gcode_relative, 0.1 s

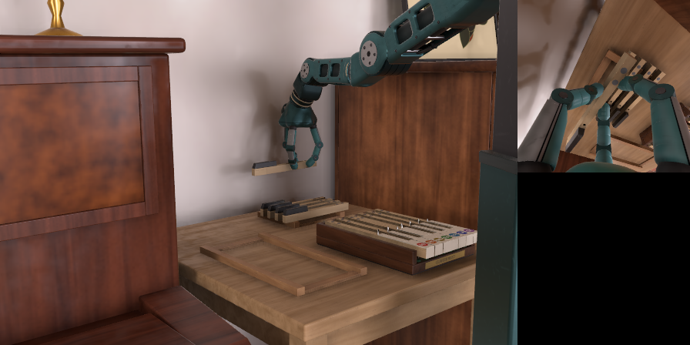R 667 263 129, 0 0 -100, -84 -54 0, 28, tips 0 -9 152, 25 14 153, -25 14 153. Base. Camera -845 481 371, 98 -7 -17, -8 -100 -2

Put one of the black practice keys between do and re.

G91 G1 X-0.3 Y-0.2 Z1.3 A0.0 B0.0 C0.0 S12.6
